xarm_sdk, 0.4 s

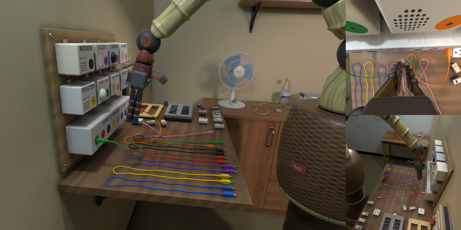R 672 -358 126, 17 -10 -98, -48 -88 0, 11. Base. Camera 859 451 405, -38 -87 -31, -92 38 4
arm.set_servo_cartesian([672.0, -357.5, 126.3, 179.8, -11.6, -28.6])
arm.set_gripper_position(68)
base.move(0.0, 0.0, 0.0)

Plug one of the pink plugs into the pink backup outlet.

arm.set_servo_cartesian([684.1, -365.2, 125.8, 179.8, -11.5, -27.6])
arm.set_gripper_position(0)
base.move(-0.1, 0.0, 0.0)
